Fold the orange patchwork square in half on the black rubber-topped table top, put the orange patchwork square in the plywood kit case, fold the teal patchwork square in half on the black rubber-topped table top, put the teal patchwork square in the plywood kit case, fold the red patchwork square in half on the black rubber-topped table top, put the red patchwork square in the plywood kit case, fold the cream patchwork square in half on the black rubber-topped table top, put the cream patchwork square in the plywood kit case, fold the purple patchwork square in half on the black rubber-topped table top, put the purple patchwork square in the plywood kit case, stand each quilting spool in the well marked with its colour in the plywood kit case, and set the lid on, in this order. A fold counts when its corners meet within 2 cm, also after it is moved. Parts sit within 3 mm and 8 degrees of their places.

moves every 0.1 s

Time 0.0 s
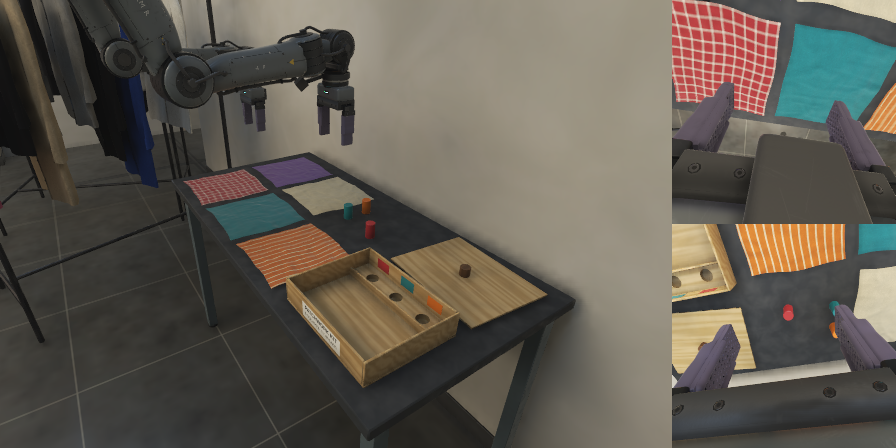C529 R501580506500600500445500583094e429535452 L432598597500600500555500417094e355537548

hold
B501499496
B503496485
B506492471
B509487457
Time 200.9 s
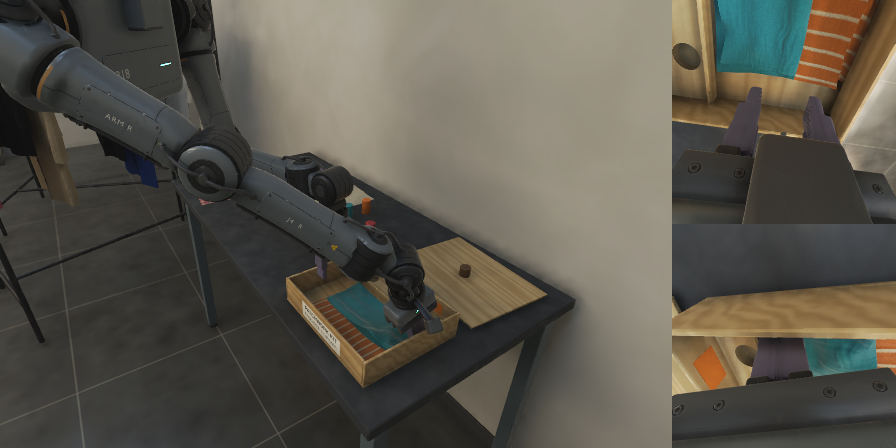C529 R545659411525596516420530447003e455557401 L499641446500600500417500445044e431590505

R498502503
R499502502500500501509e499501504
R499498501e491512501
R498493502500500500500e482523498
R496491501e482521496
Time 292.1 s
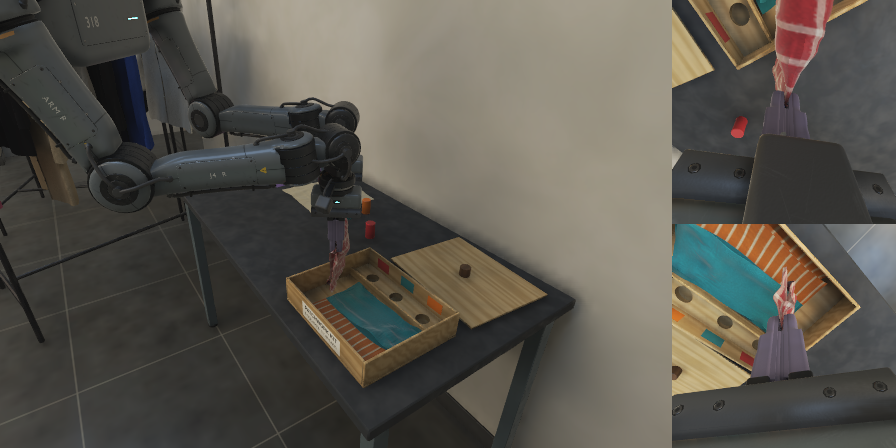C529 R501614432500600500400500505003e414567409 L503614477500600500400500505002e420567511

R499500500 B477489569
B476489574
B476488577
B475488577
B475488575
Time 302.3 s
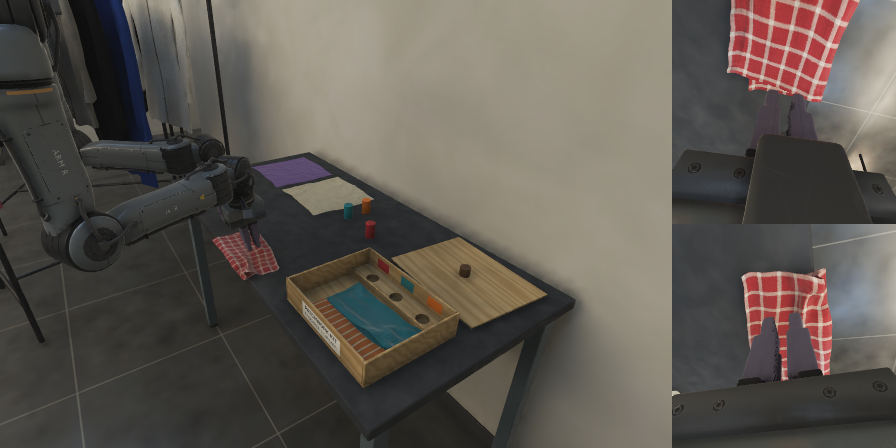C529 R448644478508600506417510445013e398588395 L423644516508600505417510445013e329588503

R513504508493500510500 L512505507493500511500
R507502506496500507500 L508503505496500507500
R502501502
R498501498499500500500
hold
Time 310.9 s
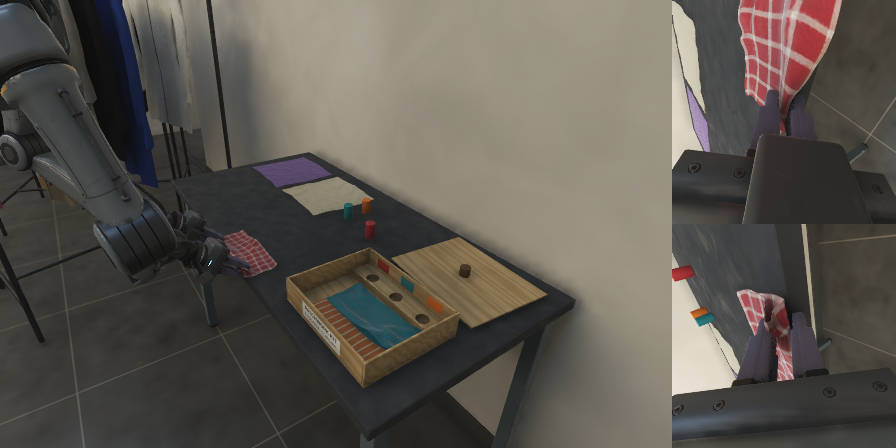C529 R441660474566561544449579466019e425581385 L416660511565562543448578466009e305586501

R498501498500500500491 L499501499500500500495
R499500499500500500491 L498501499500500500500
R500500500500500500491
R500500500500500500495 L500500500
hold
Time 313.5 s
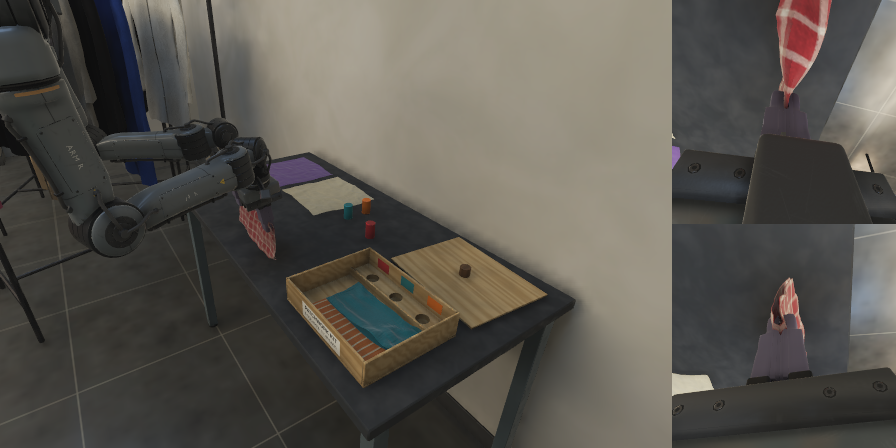C529 R458634486510599507417512445002e403587405 L433634523510599507417513445003e338587508

R510492507495500508500 L511492506494500508500
R509494505495500506500 L508494505495500507500
R509494506495500506500 L508495506496500506500
R506496504 L506496504498500504500
R503498502
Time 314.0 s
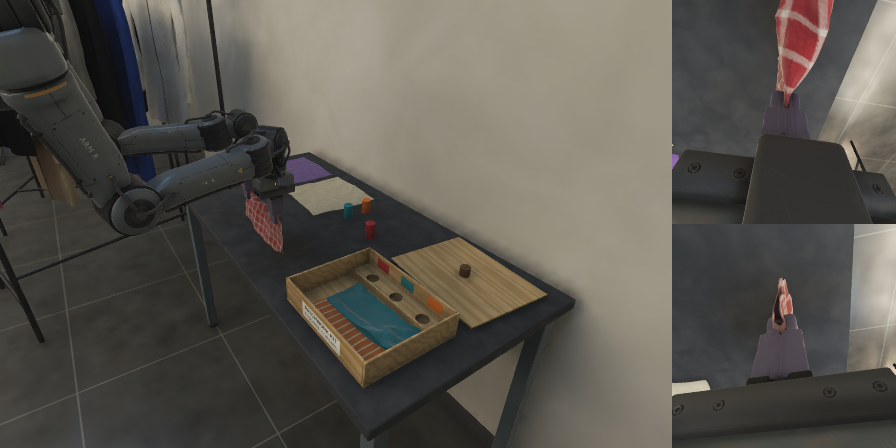C529 R462631488500600500417500444002e406584419 L437631526500600500416500445003e350584509

L499501499
hold
hold
hold
hold
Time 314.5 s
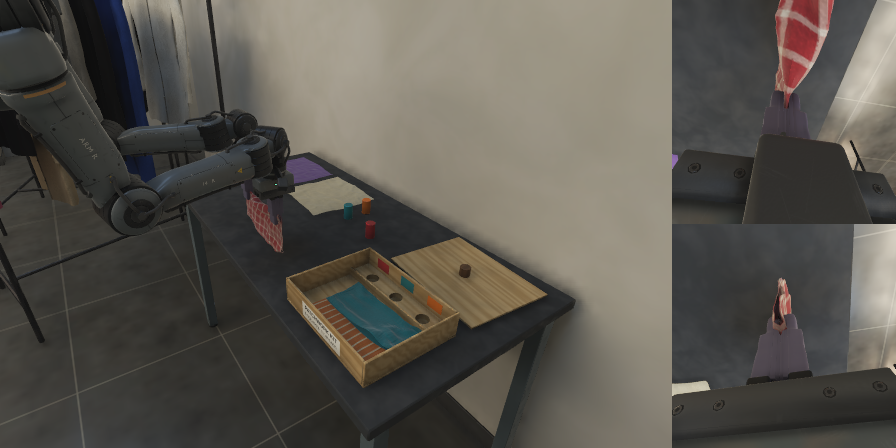C529 R462631488500600500417500445002e406584419 L437631525500600500417500445003e350584509

L500500501
L501500501
hold
hold
hold
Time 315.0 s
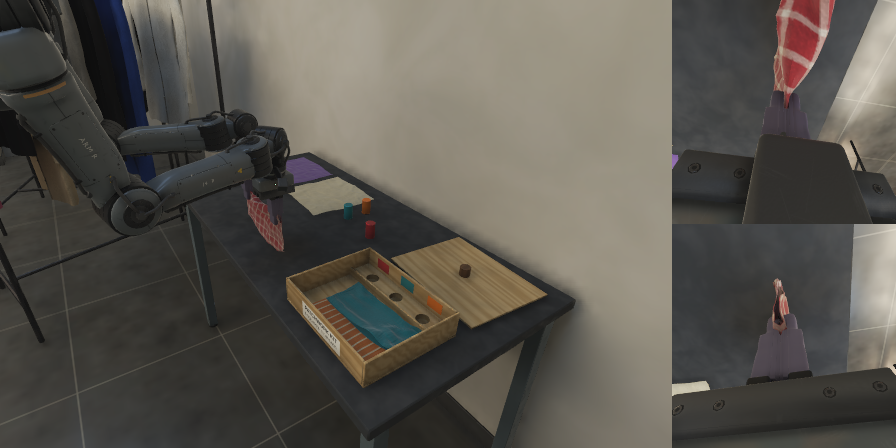C529 R462631488500600500417500445002e406584419 L437631526500600500417500445003e351584509

R500499500 L500498500
R500493500e500492501 L500493500e500492501
R500484500e500483501 L500485500e500483500
R500478501e500478501 L500478500e500478500
R500477500e499478501 L500476500e500478501
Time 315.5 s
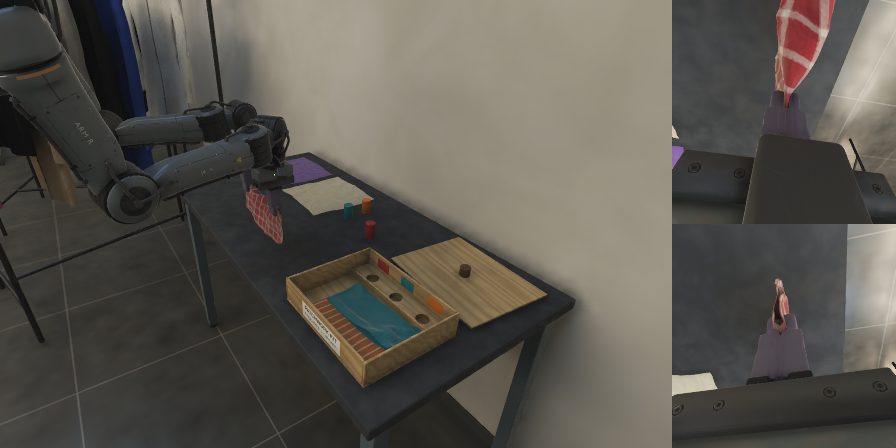C529 R462623488501600500417501445002e406578419 L437623526500600500417500445003e351578509

R500478500e500479501 L500478500e500479501
R500483500e501480499 L500483500e500480499
R500491500e501488499 L500491500e500488499
Re500496500
hold
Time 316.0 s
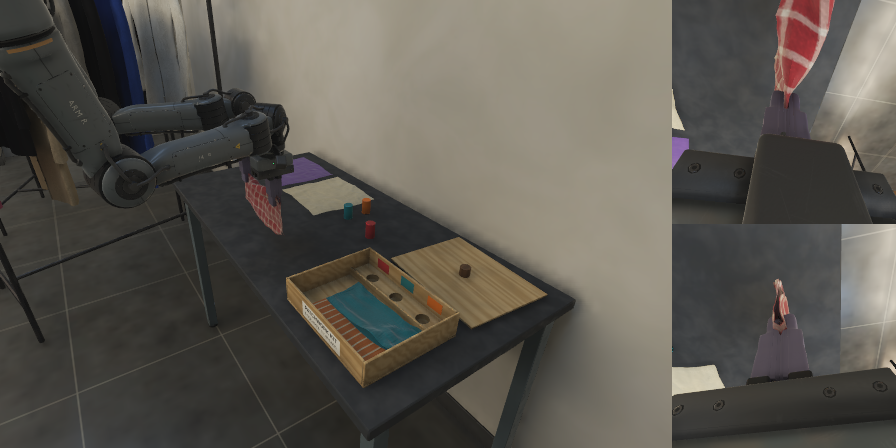C529 R462618488500600500417500445002e406570419 L437617526500600500417500445003e351570509

hold
hold
hold
hold
hold
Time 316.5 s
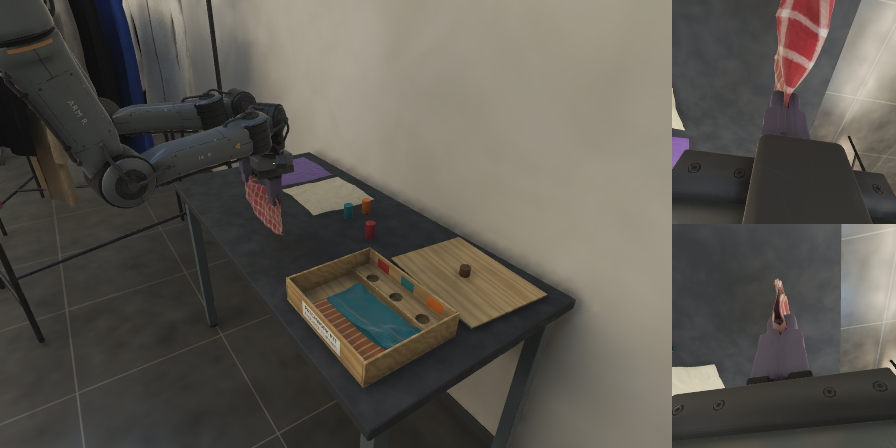C529 R462617488500600500417500445002e406570419 L437617526500600500417500445003e351570509

hold
hold
hold
R504500499500497501500 L499500496500496500500
R509500498500493501500 L499500491500492500500
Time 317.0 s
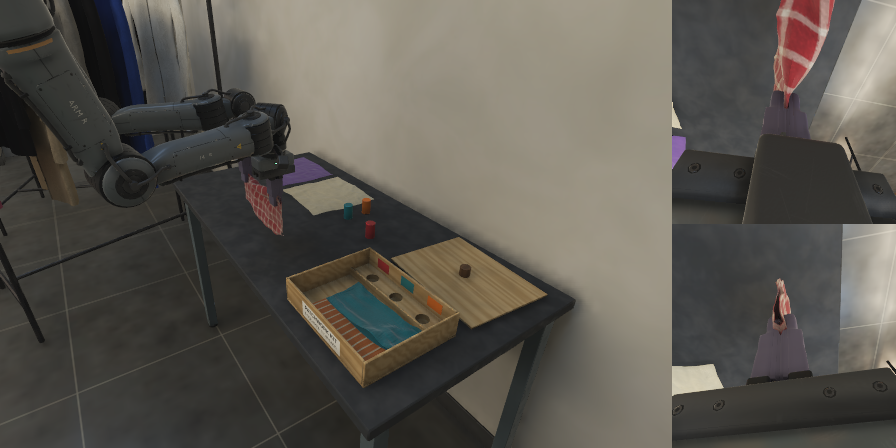C529 R463617488500600500419500442002e406570419 L437617524500600500419500442003e351570509

R512499498500490500500 L500500488500490500500
R514499498500488500500 L500500486500489500500
R515500498500487500500 L500500484500487500500
R516500498500486500500 L500500483500486500500
R517500498500485500500 L501500481499485500500
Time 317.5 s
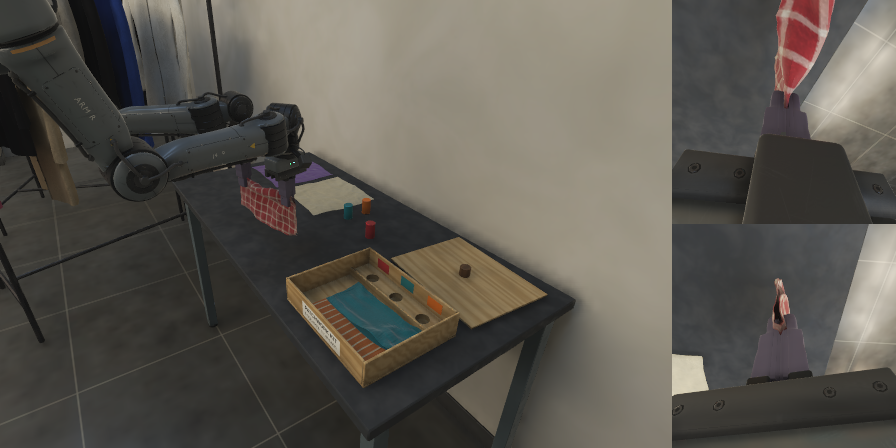C529 R471617487499600500435500424002e411568422 L437617516500600500435500424003e350570508

R517500499500485500500 L502500480499484500500
R516500499500485499500 L503500479500484500500
R515499499500485499500 L503500479500485500500
R514500499500485500500 L503500479500485500500
R513500500500486500500 L504500479500486500500
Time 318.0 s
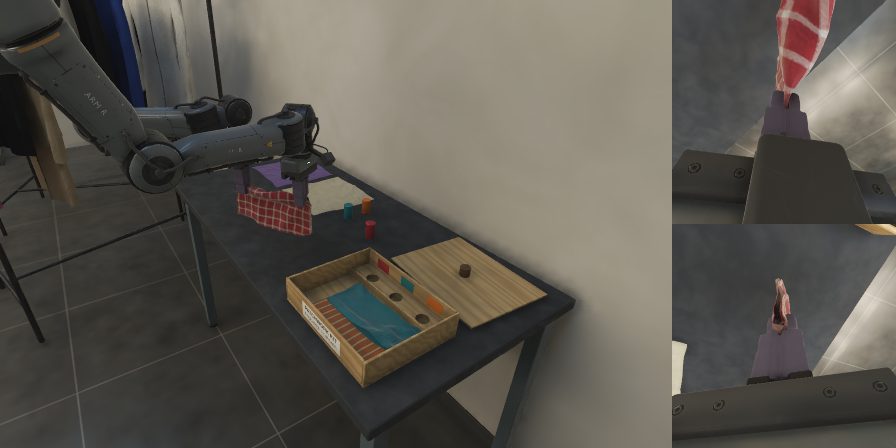C529 R480617486500600500460500408002e418565424 L439617504500600500460500408003e353570507

R512500501500487500500 L504499481500487500500
R511499500500488500500 L504500483499488500500
R509499501500489500500 L504500485499489500500
R506500501500491500500 L503499487500492500500
R503500500 L501500494500496500500
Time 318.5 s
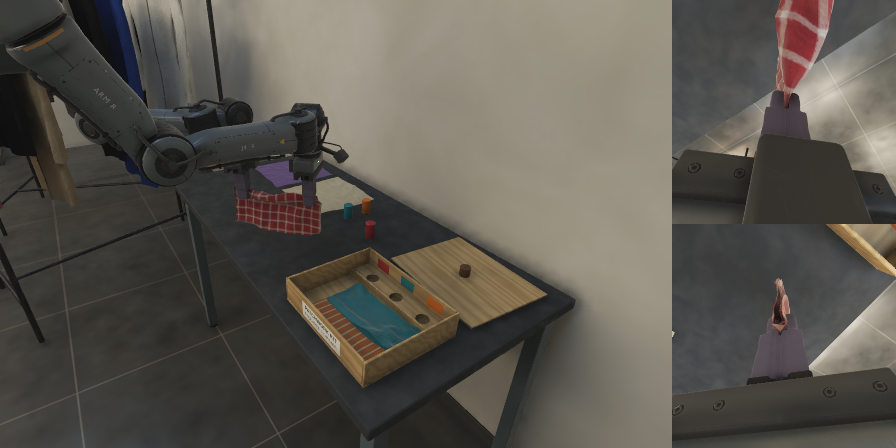C529 R485617487500600500479500402002e424562426 L441617496500600500479500402003e356568504

L500500499500498500500
hold
hold
hold
B502501495
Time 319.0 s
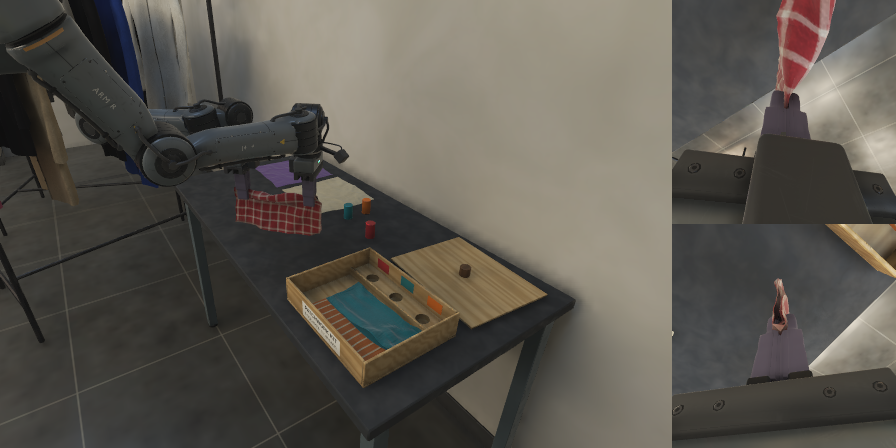C529 R485617487500600500479500402002e424562426 L441617496500600500480500402003e356568504

B506502485
L501500500 B510504473
B515505462
B519506452
R501500501500499500500 B522507443
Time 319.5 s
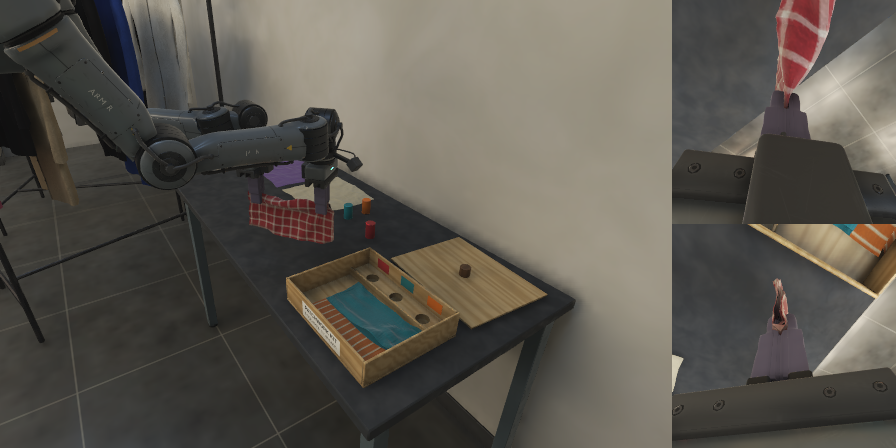C529 R494617474500600500466500406002e426563423 L453617489500600500467500406003e368568508

B524508436
B526509430
B528509427
B529509424
B529509423
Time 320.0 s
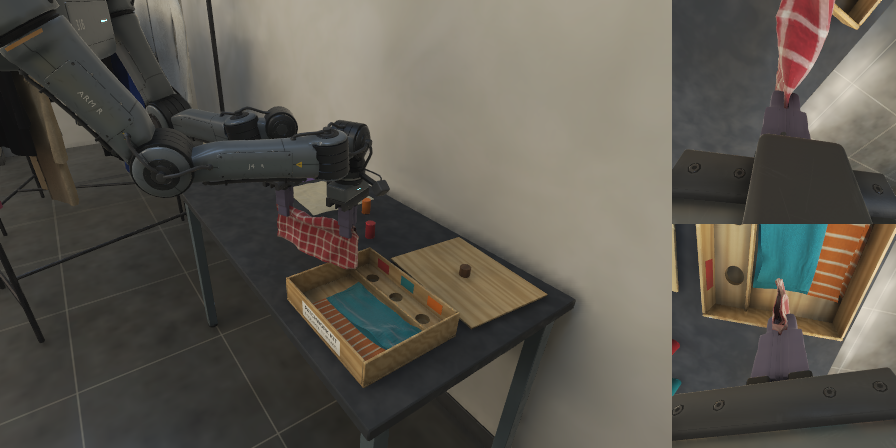C529 R509617445500600500442500419002e429562415 L473617471500600500442500419003e395568512

B529509424
B528509428
B526509433
B523508439
B520506447
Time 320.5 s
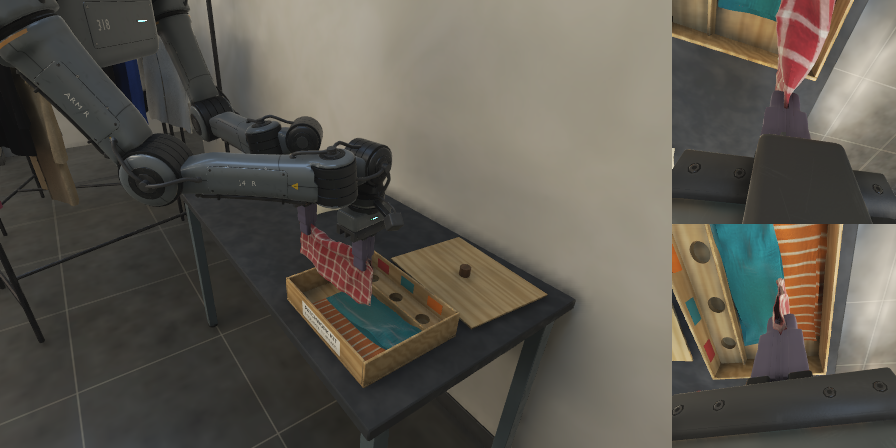C529 R515617415500600500423500437002e429562406 L486617450500600500423500436003e423568509

B517505456
B513505466
B508503477
R499500501 B504501489
hold
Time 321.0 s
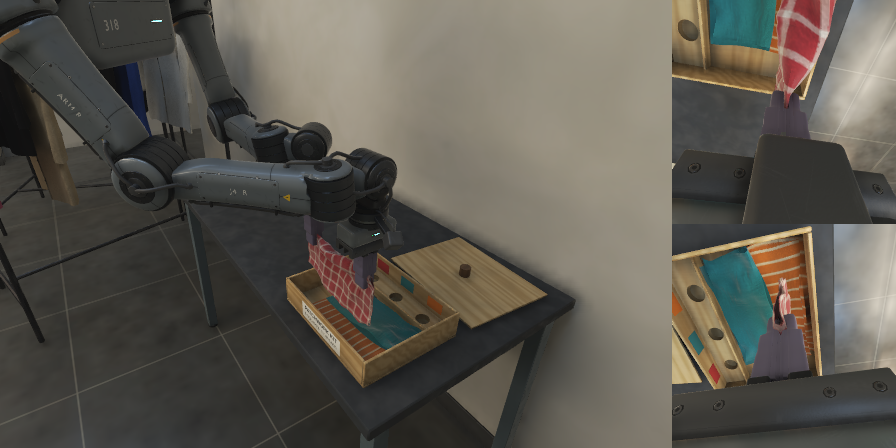C529 R515617404500600500417500444002e429562402 L490617441500600500417500444003e435568505

hold
hold
hold
hold
hold
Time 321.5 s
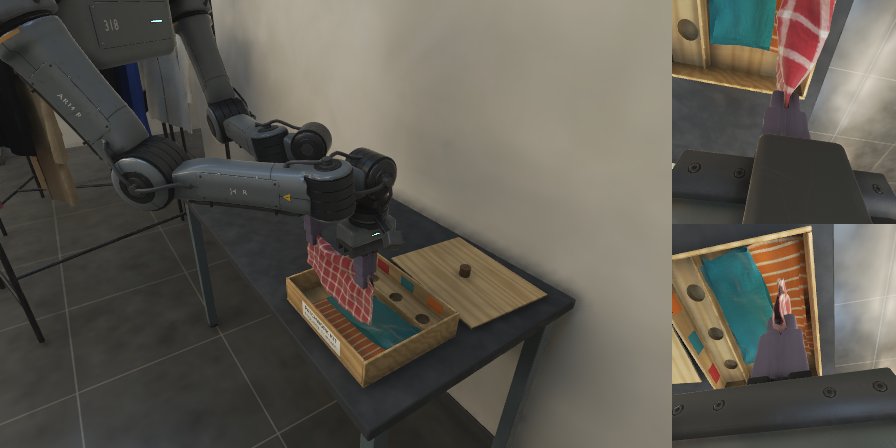C529 R515617404500600500417500444002e429562402 L490617441500600500417500444003e435568505

hold
hold
hold
hold
hold
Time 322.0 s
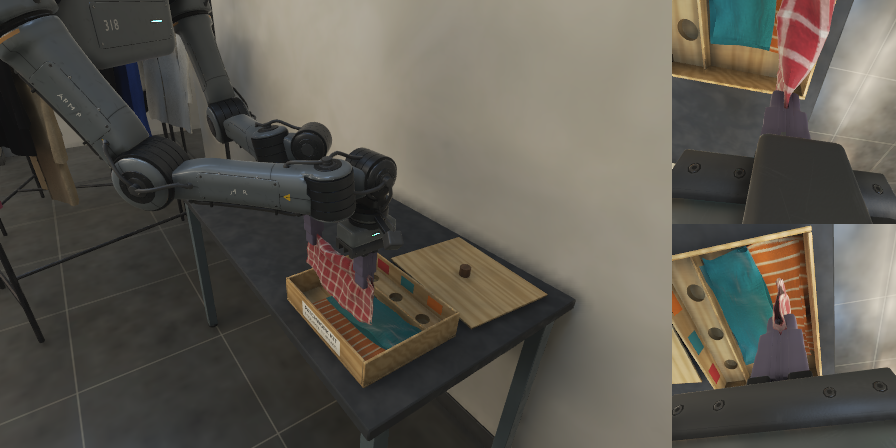C529 R515617404500600500417500444002e429562402 L490617441500600500417500444003e435568505

hold
hold
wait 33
R498500496 L498500496
R495500492 L496500492500501500500
R494500490500501500500 L495500490
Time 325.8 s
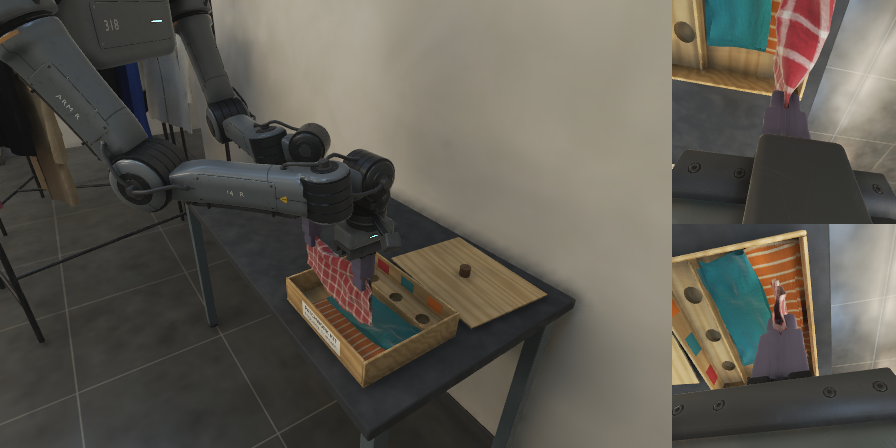C529 R514617402500600500417500444002e428563402 L489617439500600500417500444003e434568504

R495500491 L495500492
R497500494 L497500496
R499500498
L500500500
hold
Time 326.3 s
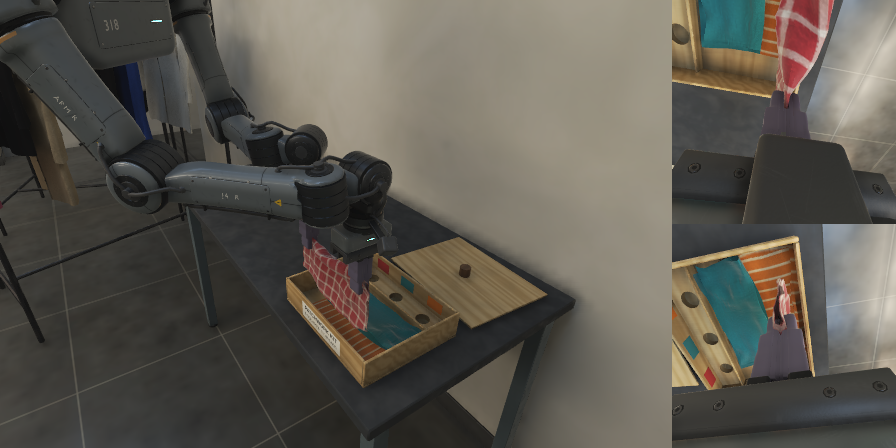C529 R512617400500600500417500445002e427564402 L487617437500600500417500445003e434568503

hold
hold
hold
R500500501 L499500500
hold
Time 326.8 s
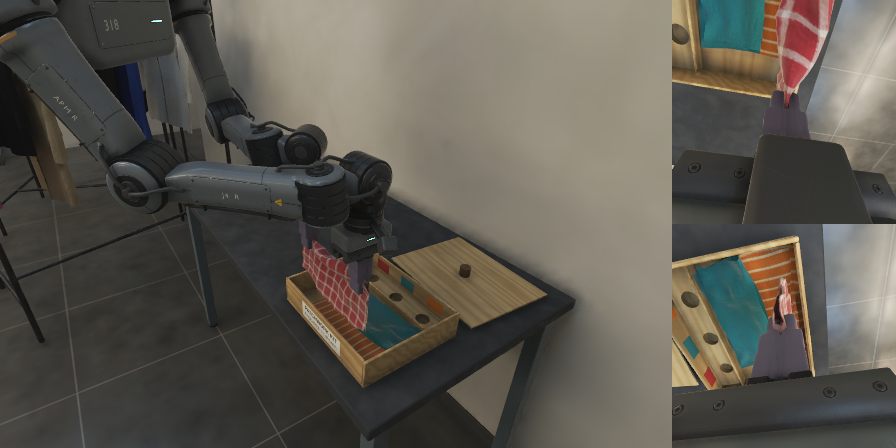C529 R512617400500600500417500445002e427564402 L487617437500600500417500445003e434568503

hold
hold
hold
R500505500e500505500 L500505500e501505500
R500513500e500513500 L500513500e501513500
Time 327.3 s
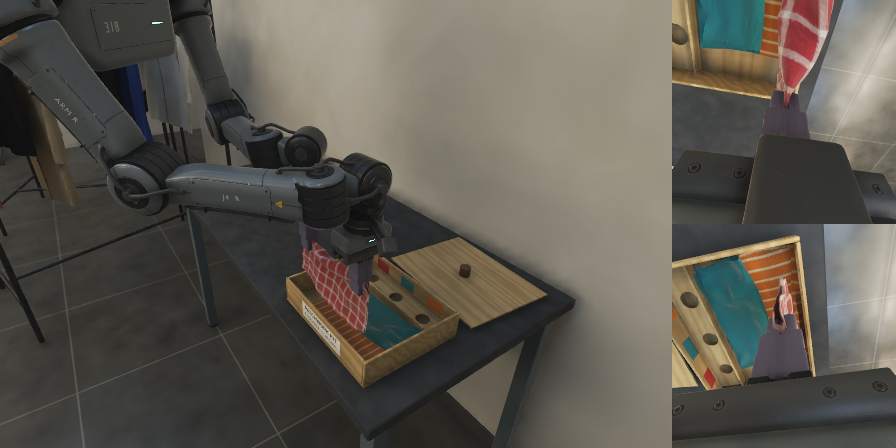C529 R512618400500600500417500445002e427564402 L487618437500600500417500444003e434569503

R499520500e499520500 L499520500e500519500
R499524500e499521498 L500524500e498521499
R500525500e500520497 L500525500e497521498
R500522499e500520499 L500522500e499520499
R500518500e500520501 L500518500e501520501
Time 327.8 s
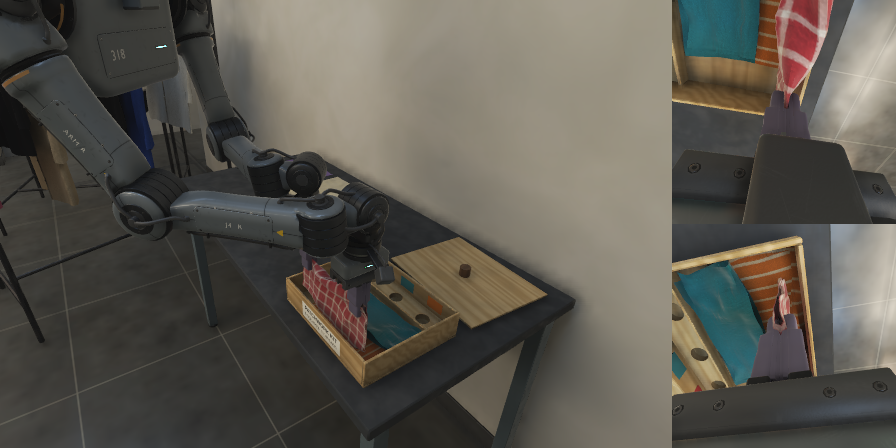C529 R512632400500600500417500445002e426575401 L487632437500600500417500445003e433580502

R500514500e500520504 L500513500e504519503
Re501512503 L501506500e504512502
L501501500e502503501
Le499499500
hold
